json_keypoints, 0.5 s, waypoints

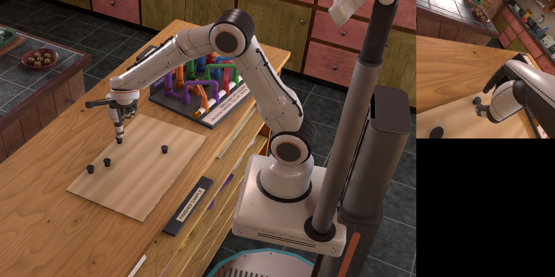R 663 -152 72, -3 2 -100, 50 -86 -3, 21, tips 22 37 177, 22 95 178, 9 62 105, -14 58 93, -30 56 84. Base. Camera 84 1125 1234, 15 -74 -65, -97 -23 5
{"arm": {"points": [665.8, -154.2, 192.0, 652.4, -134.1, 72.7, 672.7, -169.2, 71.4], "thumb": [21.5, 36.9, 176.9], "index": [21.5, 95.5, 178.4], "middle": [9.1, 62.1, 105.4], "ring": [-14.0, 57.5, 93.5], "little": [-30.5, 55.9, 84.4]}, "base": [0.0, 0.0, 0.000]}

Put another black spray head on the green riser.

{"arm": {"points": [665.6, -155.3, 185.9, 652.6, -134.6, 66.6, 673.2, -170.1, 65.3], "thumb": [21.6, 36.7, 176.9], "index": [21.2, 95.9, 178.4], "middle": [9.0, 61.9, 104.9], "ring": [-14.1, 57.5, 93.4], "little": [-30.1, 55.9, 83.8]}}
